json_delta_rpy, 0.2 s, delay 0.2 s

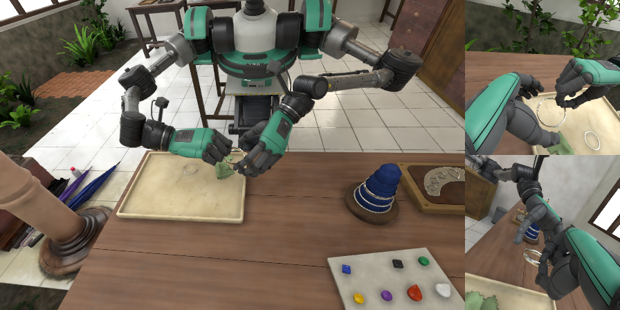R 581 -57 136, -13 53 -84, 14 84 52, 0, tips 16 39 106, 20 51 108, 7 45 66, -10 42 58, -21 41 53. L 575 -17 145, -3 -77 -64, -100 -1 5, 79, tips 15 0 124, 21 -94 125, 4 -94 125, -13 -95 121, -28 -93 107. Base. Camera 951 39 515, -70 -14 -70, -11 99 -9

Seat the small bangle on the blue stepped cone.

{"right": {"thumb": {"thumb_x": -0.4, "thumb_y": 1.6, "thumb_z": -0.5}, "index": {"index_x": -0.2, "index_y": -1.0, "index_z": 0.1}, "ring": {"ring_x": 0.0, "ring_y": 0.0, "ring_z": -1.0}, "little": {"little_x": -0.3, "little_y": 0.0, "little_z": -1.1}}, "left": {"position": {"x": -0.2, "y": -1.3, "z": -0.4}, "grip": 0.83}}
